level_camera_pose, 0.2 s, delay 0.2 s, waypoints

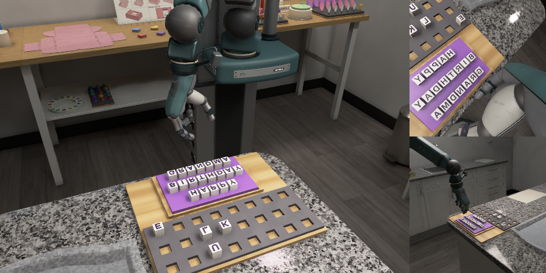R -13 429 711, 51 84 19, -73 54 -41, 31, tips 15 15 124, 15 79 126, 7 44 74. Base. Camera 561, 0 54 84, 100 0 0
R497607428551584519427554459031t500500500i500500500m500500500 B500500500

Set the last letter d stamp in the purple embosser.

R496605429540589522435545439032
